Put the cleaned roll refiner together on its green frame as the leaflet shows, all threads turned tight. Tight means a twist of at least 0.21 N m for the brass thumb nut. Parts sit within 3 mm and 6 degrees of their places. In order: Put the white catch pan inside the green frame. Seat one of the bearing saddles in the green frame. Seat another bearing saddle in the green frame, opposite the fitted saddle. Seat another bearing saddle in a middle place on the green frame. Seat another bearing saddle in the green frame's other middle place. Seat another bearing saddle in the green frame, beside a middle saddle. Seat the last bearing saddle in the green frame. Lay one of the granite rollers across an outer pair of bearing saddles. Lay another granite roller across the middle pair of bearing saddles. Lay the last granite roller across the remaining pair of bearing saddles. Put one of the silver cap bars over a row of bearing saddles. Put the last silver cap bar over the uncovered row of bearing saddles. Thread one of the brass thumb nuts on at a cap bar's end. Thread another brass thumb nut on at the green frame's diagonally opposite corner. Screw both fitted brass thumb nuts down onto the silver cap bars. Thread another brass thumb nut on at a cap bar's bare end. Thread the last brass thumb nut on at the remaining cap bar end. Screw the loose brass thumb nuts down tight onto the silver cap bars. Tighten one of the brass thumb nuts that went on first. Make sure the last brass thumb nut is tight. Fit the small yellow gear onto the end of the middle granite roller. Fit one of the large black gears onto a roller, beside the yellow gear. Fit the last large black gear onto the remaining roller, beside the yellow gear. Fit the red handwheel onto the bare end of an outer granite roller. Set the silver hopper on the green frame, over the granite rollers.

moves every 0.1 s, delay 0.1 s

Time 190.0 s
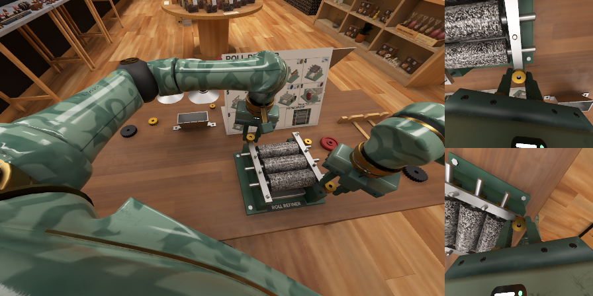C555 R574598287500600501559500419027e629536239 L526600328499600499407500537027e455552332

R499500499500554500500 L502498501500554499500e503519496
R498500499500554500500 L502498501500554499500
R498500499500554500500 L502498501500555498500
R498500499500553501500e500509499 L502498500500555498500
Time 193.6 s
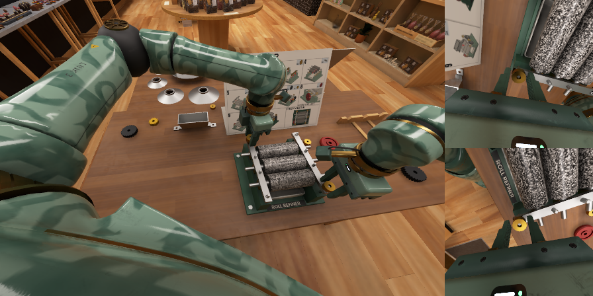C555 R574599287500600501489500599035e626523241 L526600329500600499532499405035e455534333

R500500500500446501500 L499499500500445500500
R500499500500446500500 L499499499500445500500
R500499500500446500500 L500499499500445500500
R500499499500446500500 L500500499500446501500
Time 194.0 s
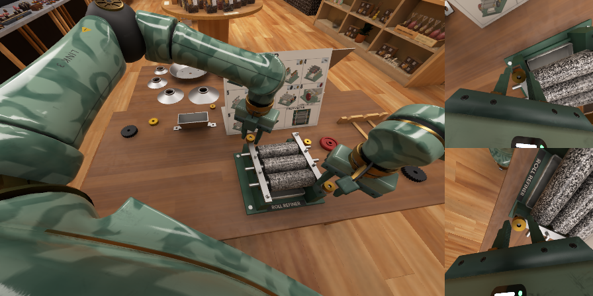C555 R574599287500600501420500560035e625520241 L526600329500600499592500461035e456527332

R500499499500446500500 L499500500500449501500
R499499500500447500500 L499499500500468500500
R499500500500450500500
R500499500500469500500 L500499500500499500500
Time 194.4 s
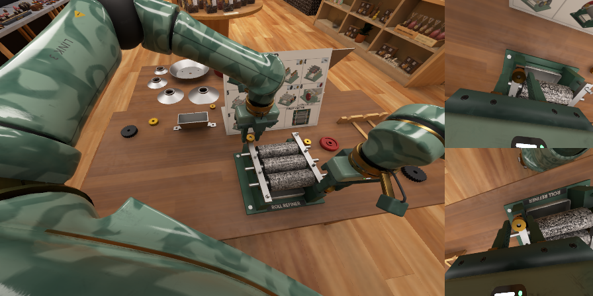C555 R574599287500600500401500483035e624517242 L526600329500600499598500519035e458520331

R500500499500489500500 L500500499
R500500499 L500500499
hold
R500499500500505500465 L499499500500504500465
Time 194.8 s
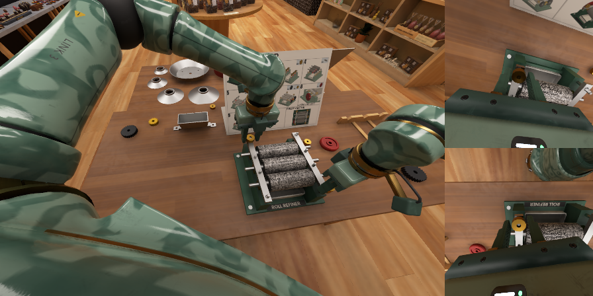C555 R574599287500600501406500465035e624516242 L526600329500600499598501519035e458520331

R500499500500524500500e500501500 L500499500500523500500
R500500499500543500500 L500499499500544499500
R500500499500552500500 L500499499500553499500
R500500499500555500500 L500499499500554499500
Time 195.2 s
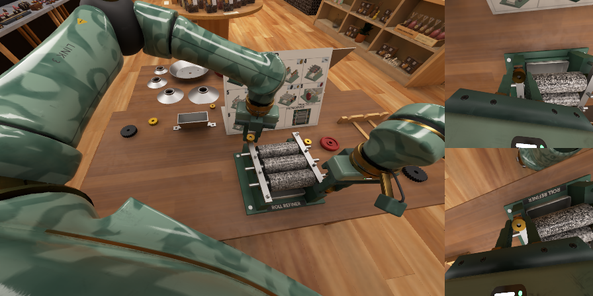C555 R574599286500600501400500508026e624517241 L526600329500600499597500475025e457523331

R500500500500555500500 L500499499500554499500
R500500500500554500500 L500499499500554499500
R500500499500554500500e501504499 L500499499500554499500
R499500499500554500500 L500499499499554499500
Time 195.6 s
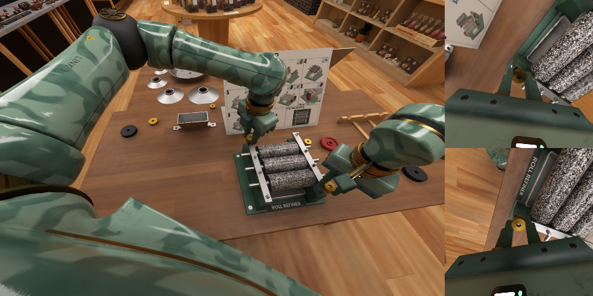C555 R574599287500600501439499579025e625520241 L526600329499600500547500412025e456530332

R499500499500554500500 L500499500499554499500
R499500499500554500500 L501499500499555499500
R499500499500555500500 L501499500499555499500
R499500499500555500500 L501499500499554499500
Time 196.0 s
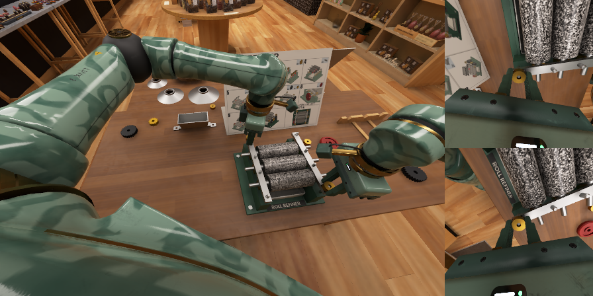C555 R574599287500600501517499599025e626524241 L526600329499600500467499406025e455538333

R499500499499554500500 L501498500499554499500
R499500499499554500500 L501498500500554499500e499519500
R499500499499554500500 L501498500500554499500
R499500499499554500500 L501498500500554499500
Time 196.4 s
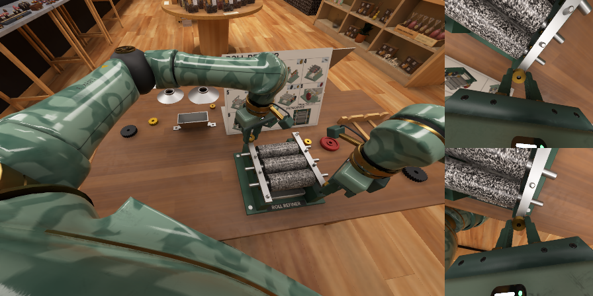C555 R574598286500600501584499554025e627527240 L526600328499600499408499460025e454544333

R499500499499554500500e501507500 L501498500500555499500
R499500500499554500500 L501498500500555499500
R499500500499555500500 L501498500500554499500
R499500500500555500500 L502498500500554499500
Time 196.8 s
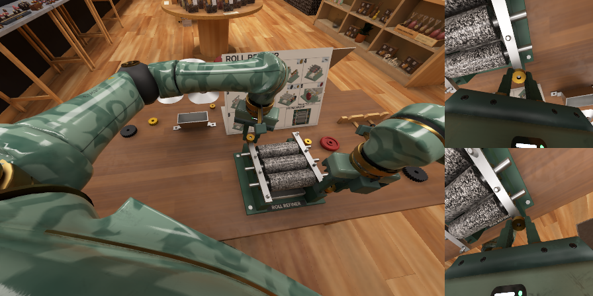C555 R574599286500600501597500475025e628531240 L526600329499600500409499541025e454551332

R499500500500554500500 L502498500500554499500e503518496
R499500500500554500500 L502498500499554499500
R499500500500554500500 L502498500499554499500
R499500499500554500500 L502498500500555499500
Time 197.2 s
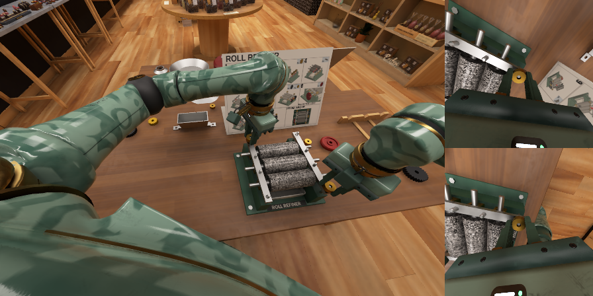C555 R574598286500600501547501412025e629536239 L526600328499600499468501595025e455558330

R499500499500554500500e500508499 L502497500500555499500e505518493
R499500499500554500500 L502497500500554499500
R499500499500554500500 L502497500500554499500
R499500499500555500500 L502497501500551499500
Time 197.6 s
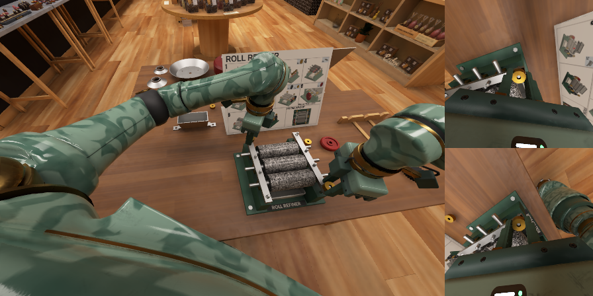C555 R574599286500600501467501405025e629541239 L526600328499600499548501588025e457566328

R499500499500555500500 L502497501500531499500
R499500499500550500500 L502497501500511499500
R499500499500531500500
hold
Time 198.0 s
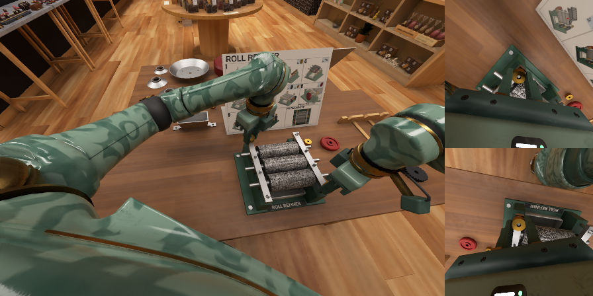C555 R574599287500600501411501454025e628547239 L526600328499600499578501563025e458569326

hold
R499500499500500500500
hold
R499500499500499500510 L502497500500499499510
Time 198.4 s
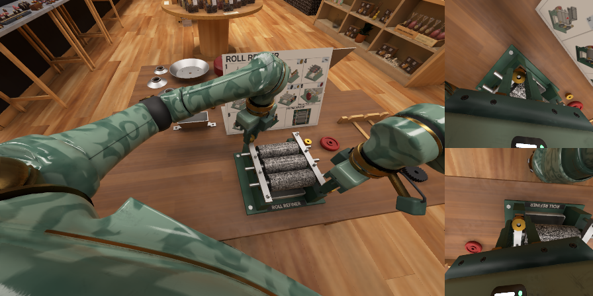C555 R574599287500600501409501458025e628547238 L526600328499600499578501563025e459569326

hold
hold
hold
hold
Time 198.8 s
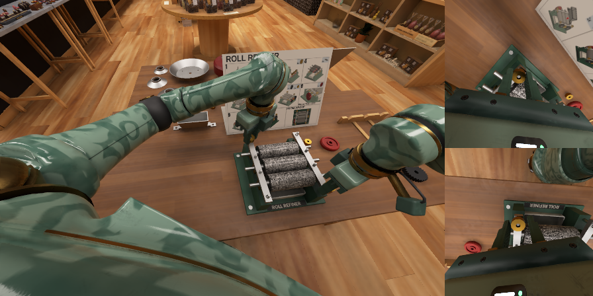C555 R574599286500600501409501457035e628548239 L526600329499600500578501563030e459569326

hold
R500498500 L500499499
R500493499 L500494499
R501488499 L499488500
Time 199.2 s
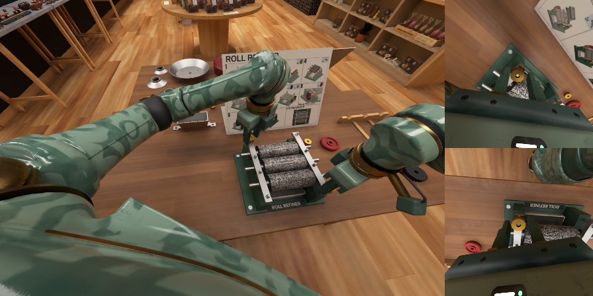C555 R574598286500600501410501457035e628547239 L526599329500600499578501563035e459569326

R504483500 L498483501500497500500
R510481501501500500500 L495480503500493500500
R522477503502500499500 L490476508501486501500
R532473505504500498500 L486472512501478502500
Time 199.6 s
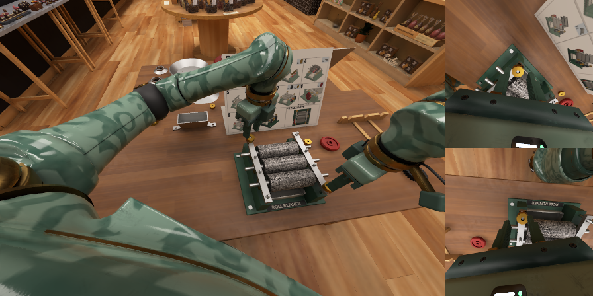C555 R579589287501600503410502457035e630542235 L524590331499600500570500572035e456559330

R538470506505500497500 L482467515501469502500e485460510
R541469506506500497500 L478463517501461503500e482455508
R542468506507500497500 L475464520501456504500e479446505
R542468506507500497500 L473468522501454504500e477446500
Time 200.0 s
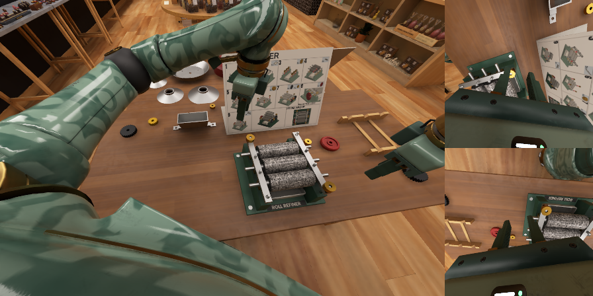C555 R595578289504599510410508458035e633536227 L516577337496600500529501596035e451545333

R541468507507501496500 L471474524500453504500e479459497
R541468507508501496500 L469482525499453504500e481471496
R541469507507500496500 L470491527499453504500
R542469507507500496500 L473496528498453504500
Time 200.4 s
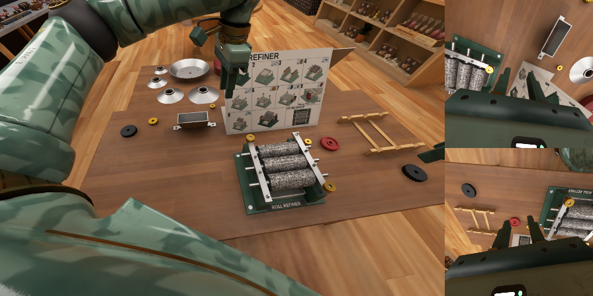C555 R613564292509597521410517459035e635531217 L503567348491599495459501591035e441527332

R540469506506500497500 L477498530498453503500
R537471506505500498500 L482499532498453503500
R530477504504500498500 L487499534497453502500
R521484503503500498500 L491500536496454501500
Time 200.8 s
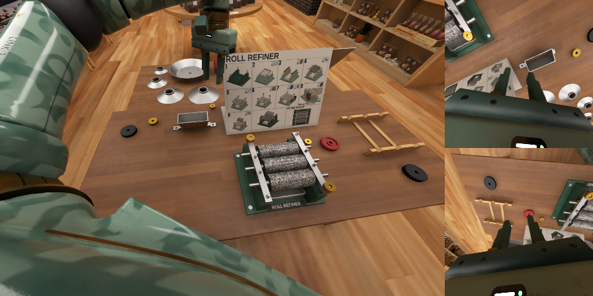C555 R630551295512595529411523461035e635528214 L494567362493598484408500540035e438521331

R512490502 L495501536496454500500
R506495501 L498503537497454500500
R502498500 L500508537497455499500e524516503
L501515535498455499500e523526504
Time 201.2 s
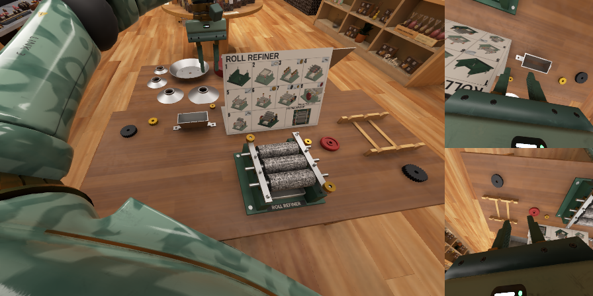C555 R635547296513594531411525461035e635526213 L492567378507597478404501471035e445521331

L500525530497454498500e514528504
L500532525497454497500e498525502
L500538520498455497500
L501541516499456496500
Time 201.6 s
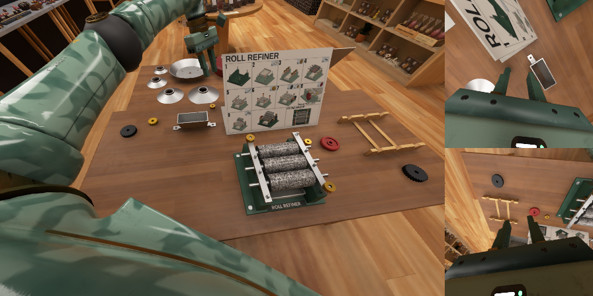C555 R635547296513594531411525461035e634526213 L491579391525596484446499416035e451532333

L501544514500456496500
L501546514500457496500
L500544512501462496500
L500540511501468496500e485514497
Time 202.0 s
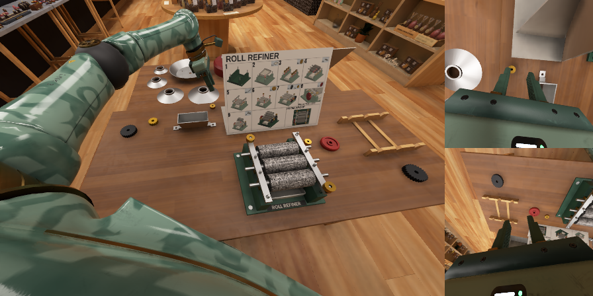C555 R635547296513594531411525461035e635526213 L491599398534594503510499400035e439542333

L500531508501477497500
L500522505501485498500
L500514502501491499500
L500507501501496500500
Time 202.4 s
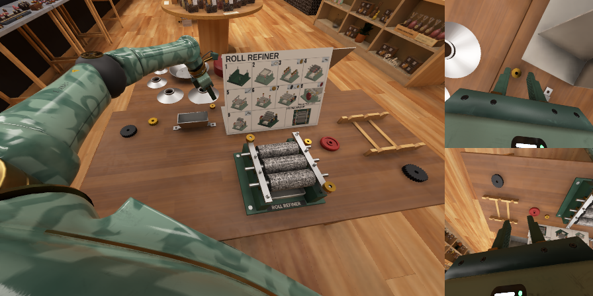C555 R635547296513594531411525461035e634526213 L491611401534593515542500409035e435547332

L501502500500499500500
hold
hold
hold
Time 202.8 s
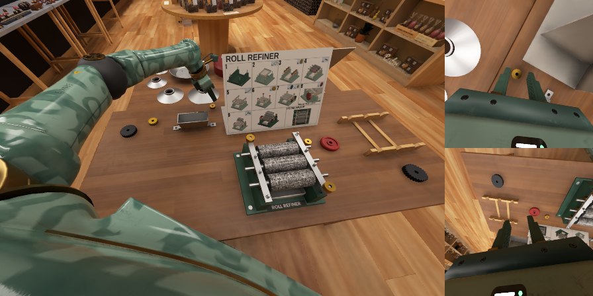C555 R635547296513594531411525461035e634526213 L491612401534593516543500410035e435548332

hold
L497508499500500500510
L496517498
L496523498
L498524499
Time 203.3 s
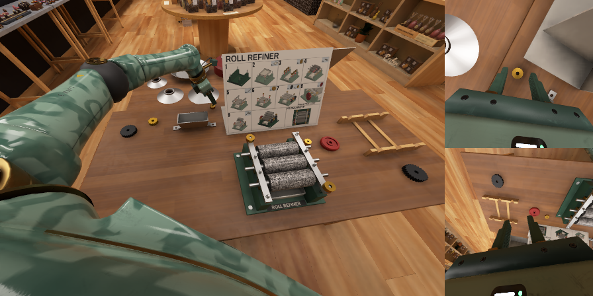C555 R635547296513594531411525461035e634526213 L490617401534593515543500410045e435550332

L499521499
L501515499
L500507500
hold
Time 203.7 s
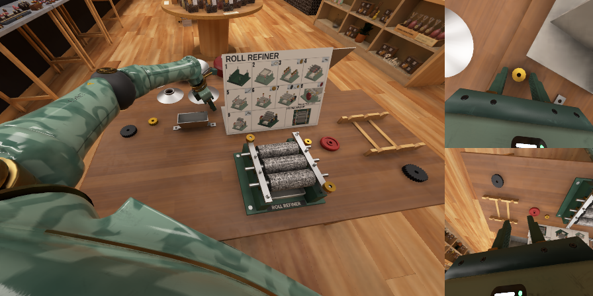C555 R635547296513594531411525461035e634526213 L490625401534593515542500409045e437555331

hold
hold
L500499499501500500460
L500499499501500500460
L500500500500500500474
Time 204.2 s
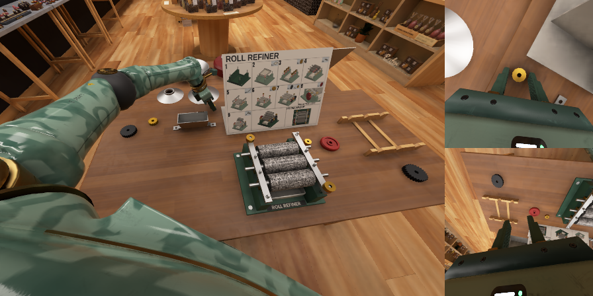C555 R635547296513594531411525461035e634526213 L489625401534593516543500410027e437555331

hold
L500496499
L500489499
L499482500
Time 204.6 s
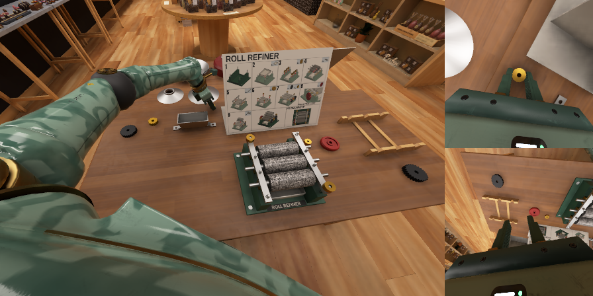C555 R635547296513594531411525461035e634526213 L489624401534593516543500410027e436554331

L499478499
L500481499
hold
hold
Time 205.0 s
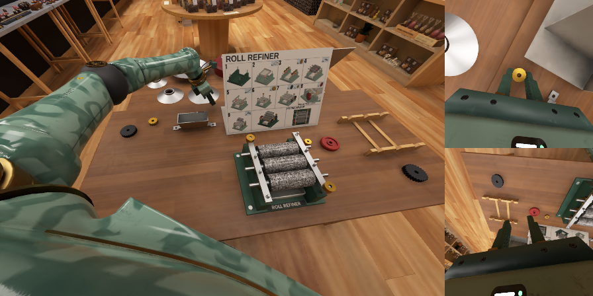C555 R635547296513594531411525461035e634526214 L489617401534593516543500410027e434551331

hold
hold
L501490490500503500500
L502480480500506500500e480485498
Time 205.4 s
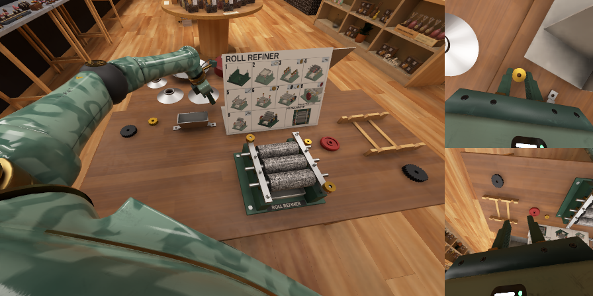C555 R635547296513594531411525461035e634526213 L490617400534593516542500409027e434551331

L503471471500509500500
L504466465500513500500
L504464461499516500500
L505464458499517500500
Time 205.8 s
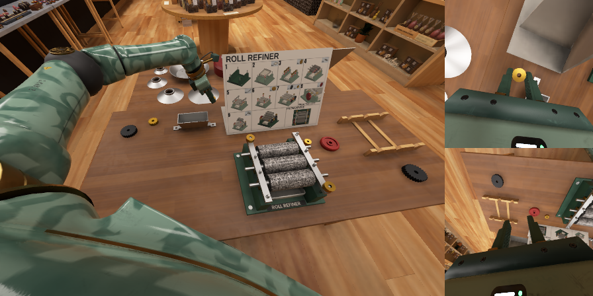C555 R635547296513594531411525461035e635526214 L492604388536593511527501404027e424544330

L505467454499518500500
L505472451499520500500
L506480448500521500500
L506486446500521500500
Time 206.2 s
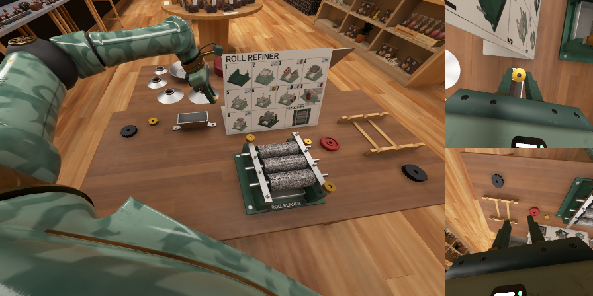C555 R635547296513594531411525461035e635526214 L494591368538593501500501400027e415539327

L507492444499522500500e492494496
L507497444499523501500
L511499444499523500500
L514500445499523500500
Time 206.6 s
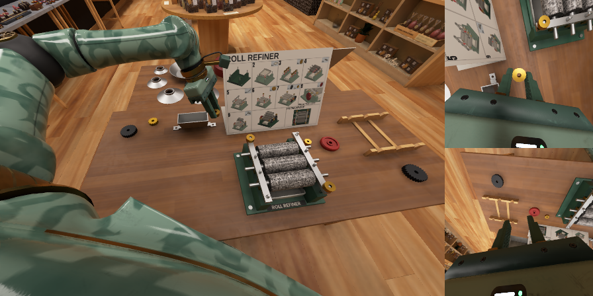C555 R635547296513594531411525461035e635526214 L498588344535593489468501405027e411536325

L518500446499522500500
L522500448499522500500
L526500451500522500500
L528500453500521500500
